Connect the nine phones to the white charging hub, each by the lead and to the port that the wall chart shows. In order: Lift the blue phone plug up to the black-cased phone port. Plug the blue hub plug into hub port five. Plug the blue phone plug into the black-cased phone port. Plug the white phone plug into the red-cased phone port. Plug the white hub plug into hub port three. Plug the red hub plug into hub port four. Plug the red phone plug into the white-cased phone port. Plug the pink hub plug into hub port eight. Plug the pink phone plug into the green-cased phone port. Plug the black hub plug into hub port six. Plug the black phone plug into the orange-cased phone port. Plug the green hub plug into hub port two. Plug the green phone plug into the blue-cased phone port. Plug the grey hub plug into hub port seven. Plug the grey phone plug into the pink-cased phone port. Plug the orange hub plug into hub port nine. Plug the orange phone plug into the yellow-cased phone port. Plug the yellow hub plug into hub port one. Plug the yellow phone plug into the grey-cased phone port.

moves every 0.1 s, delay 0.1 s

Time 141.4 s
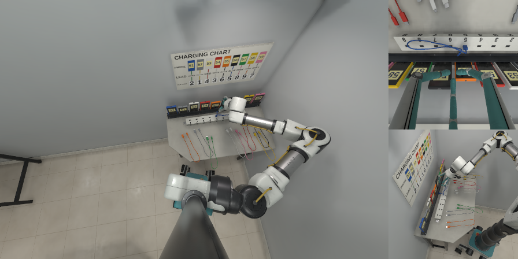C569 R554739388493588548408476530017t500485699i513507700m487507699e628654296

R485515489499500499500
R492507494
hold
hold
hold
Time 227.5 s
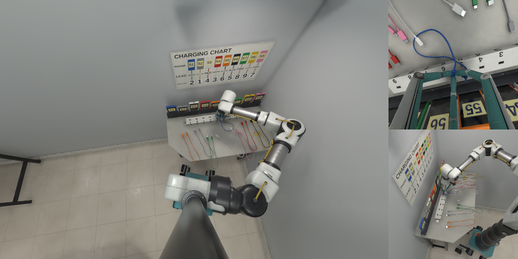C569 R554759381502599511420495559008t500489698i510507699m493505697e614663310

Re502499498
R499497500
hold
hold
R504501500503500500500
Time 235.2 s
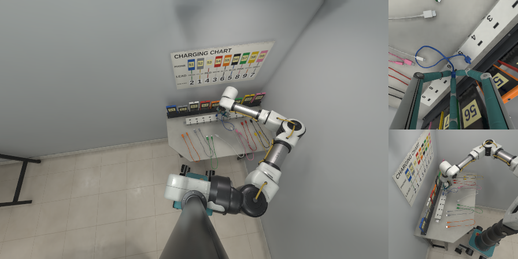C569 R559756382508599507470495595011t500488699i511506699m490506698e614663310

R499496500500496500500i494493497m503499499
R500493500501492500500m502499499
R502489500501484501500t500505498i495494498m501499500
R503485499501478501500e510490492
R504481499502473500500m501500500e512487490
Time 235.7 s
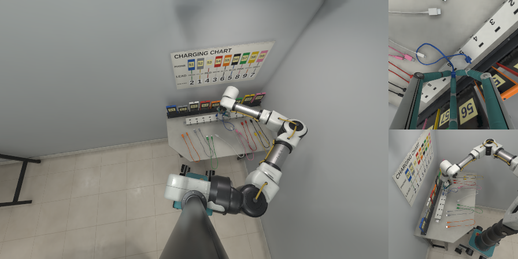C569 R560754382506599509459494591012t500488699i511506699m489506699e615662309

R505480499502470500500
R504480499502469500500
R505479499502469499500m500499500
R504478499503469499500
R505477501503469499500
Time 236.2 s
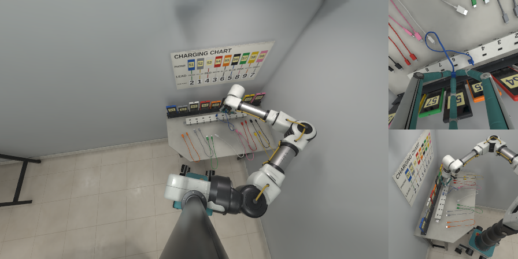C569 R562746382501599514423492564012t500489699i511506699m489506699e620657305

R505477507503473499500
R506477513502480499500e502489498
R505477521501488499500e495488505
R505477525
R503482522
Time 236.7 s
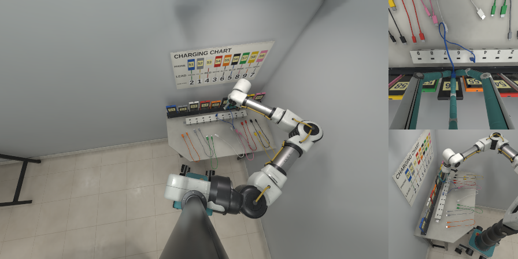C569 R564737388497599517407491536012t500489699i511506699m489506699e622653303

R502487516
R501493508
R500495503501500500500
hold
hold
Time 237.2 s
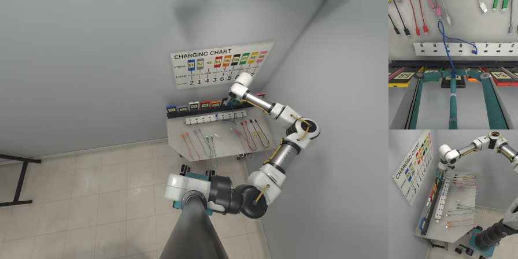C569 R565733394497599517407491535012t500489699i511506699m489506699e619651306

hold
hold
hold
R498499504
R498499509t500503499i495495498m500501500
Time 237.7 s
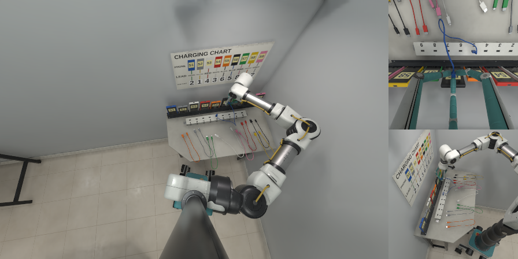C569 R565733394497598517407491535012t500489699i511506699m489506699e619651306

R497499513
R496499513
R497496510502500499500
R498493506504500500500
R499490504506500500500m499500500
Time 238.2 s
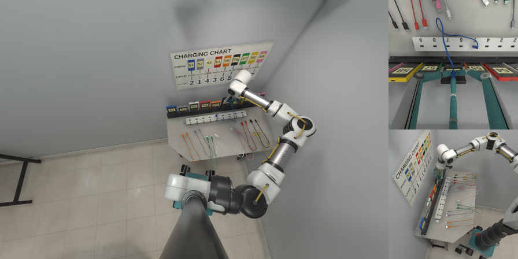C569 R565733399497598518407491535012t500488699i511506699m489507699e616652309

R499490503508500501500i495496498m502498499
R498491503510500502500
R498492502511500502500e515502485
R498493502513500502500e516502483
R498494502514500502500
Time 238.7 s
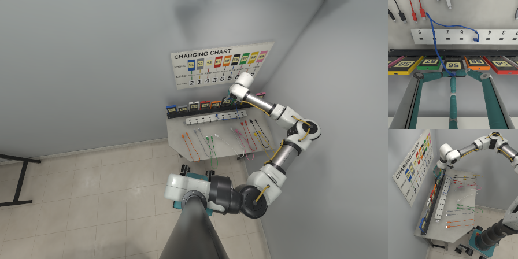C569 R565729401495595530407485534010t500488699i511506699m491505698e620652305

R498496503516500502500
R499498502517500503500
R499499499518500503500i496497499
R499500497518500503500
R498499496513500502500
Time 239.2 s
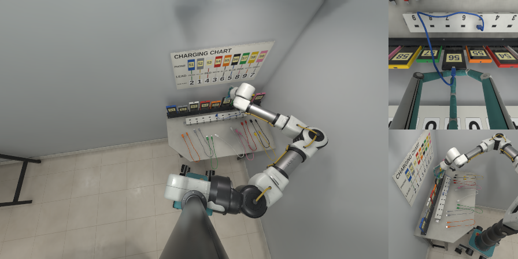C569 R564727404492585552408474529010t500488699i511507699m491505698e627655297

hold
hold
R498499500
hold
hold
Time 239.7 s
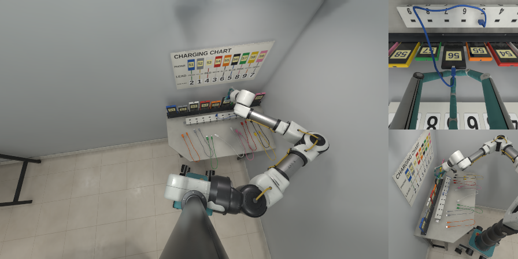C569 R564727404491580559408470526010t500488699i510507699m491505698e630659292

R499498496
R500496492
R500492491t500504499i495496498m502499500
R500488493t500505499
R499488499493500499500i495495498
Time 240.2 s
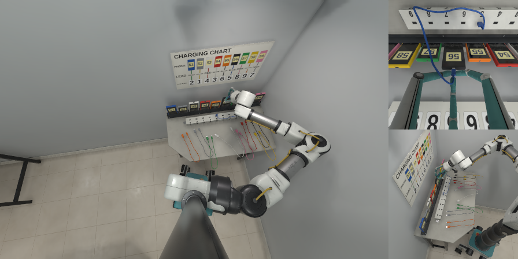C569 R564725402491580559408470526009t500489699i510508699m492504698e631659291

R498490504486500498500
R497493510478500496500t500505499i494494498m501499500
R496495513474500495500t500506498i493494497m503498499
R495496513475500496500t500508497i491492496m504498498
R495496510480500497500t500509497i490491496m505497498e466483533
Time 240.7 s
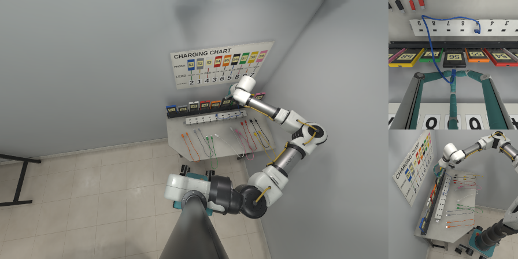C569 R564724404495593538407481533006t500490699i509508699m495503697e624651301

R496498505488500498500t500508498m504498499
Ri491491496
hold
hold
hold
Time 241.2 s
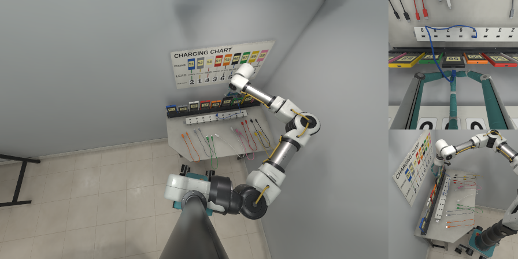C569 R564722404497597524407488535005t500490699i508509699m495502697e615645309

R499499500
R499499500498498499500
R499500499495496498500
R499501499493493497500
R499501499492492496500
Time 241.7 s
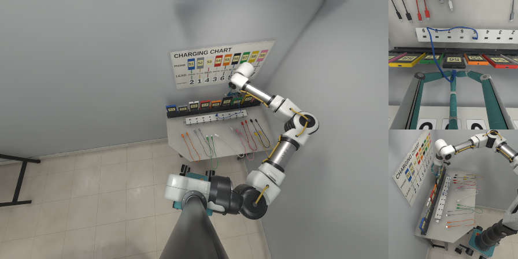C569 R564722404497598519405491531005t500490699i508509699m495502697e613645311

R499501500493494497500
R499501500
R499501500
R499501499
R499501499
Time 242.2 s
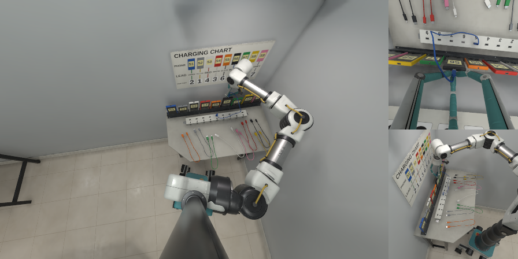C569 R565723404499599513404495527005t500490699i508509699m495502697e609645313

hold
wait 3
R498499500
hold
R498501501
R498501501
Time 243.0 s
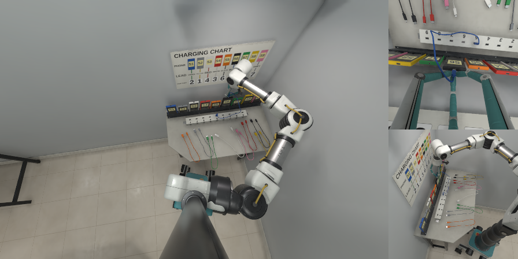C569 R564724404499599513404495527005t500490699i508509699m495502697e609645314

R498501500
R498501500
R499501499
R499501499500499500500
R499501498500497500500
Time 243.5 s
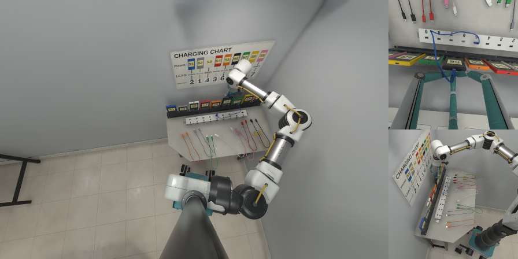C569 R564725405499599513404495527005t500490699i508509699m495502697e609646314

R499501498t500510497i490490496m506497498
R499501498500501500500t500511496i488489495m507496497
R499501498500505500500t500512496i487488494m508495496
R499501498500504500500
R499501498500500500500
